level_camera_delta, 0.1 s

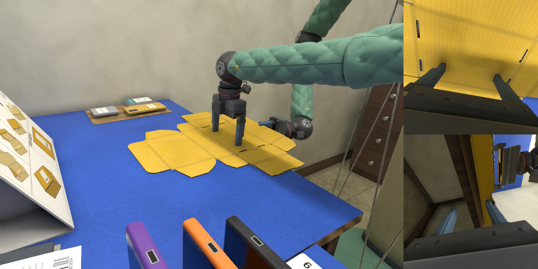R 199 376 863, -93 0 -37, 0 -100 0, 65. L 87 330 760, 0 100 0, 53 0 -85, 110. Base. Camera 1145, 1 40 92, 100 -3 0

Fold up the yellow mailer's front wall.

R488466497500500500501 L500511500500500500501 B500500500
